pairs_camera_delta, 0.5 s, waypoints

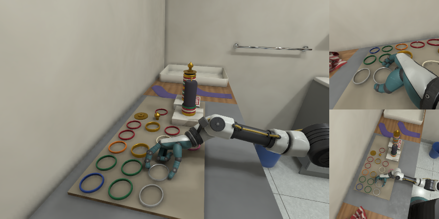R -16 192 533, -39 86 -33, -90 -30 31, 65, tips 20 6 124, 24 86 126, 7 87 125, -10 41 62, -21 40 56. Base. Camera 438, 2 -89 -45

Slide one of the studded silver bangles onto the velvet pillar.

position x=-1 y=-7 z=-5 rotation rx=+0.0 ry=+0.5 rz=-0.2 grip=-17 thumb thumb_x=-4 thumb_y=+5 thumb_z=+0 index index_x=+0 index_y=+0 index_z=+0 middle middle_x=-1 middle_y=-2 middle_z=+0 ring ring_x=+0 ring_y=+0 ring_z=+0 little little_x=+0 little_y=+0 little_z=+0 | base forward=+0 left=+0 turn_left=+0.0
